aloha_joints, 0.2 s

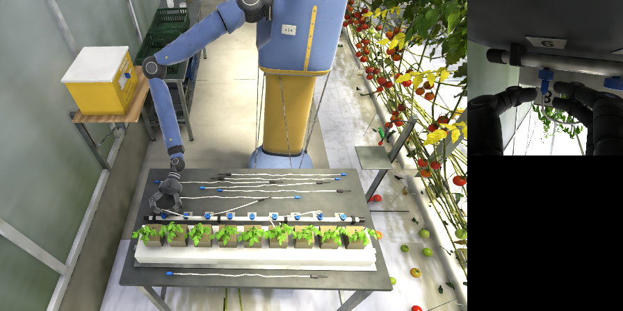R joints 52 58 -107 79 47 -22 -12, 910 -559 855, 99 -3 -16, 2 100 -6, 25, tips 0 -25 159, 15 23 160, -15 23 160. Torso joints 856. Base. Camera 1507 -84 2056, -63 -13 -77, -15 99 -4
[0.909, 1.009, -1.871, 1.383, 0.819, -0.390, -0.205, 0.16, 0.000, -0.025, 0.159, 0.015, 0.023, 0.160, -0.015, 0.023, 0.160, 0.856, 0.000, 0.000, 0.000]

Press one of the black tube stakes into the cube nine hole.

[0.909, 1.013, -1.871, 1.391, 0.821, -0.391, -0.209, 0.15, 0.000, -0.023, 0.159, 0.015, 0.022, 0.160, -0.015, 0.022, 0.160, 0.856, 0.000, 0.000, 0.000]
